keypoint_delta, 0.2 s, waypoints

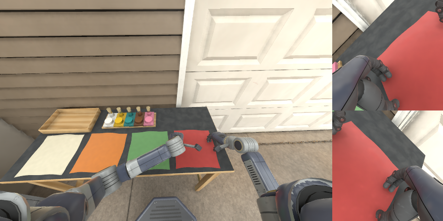R 286 646 326, -3 100 -1, -24 0 97, 46, tips 15 16 125, 24 77 125, 7 77 126, -10 40 66, -21 39 59. L 79 646 326, 3 100 -1, -17 0 -99, 46, tips 15 -17 124, 23 -77 125, 6 -77 125, -10 -40 66, -22 -39 59. Base. Camera 672, 0 72 70, 100 0 0

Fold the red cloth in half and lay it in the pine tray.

R500507500499500504501500496t500500500m500500500r500500500l500500500 L500507500500499500500499500t500500500i500500500m500500500r500500501l500500500 B500500500
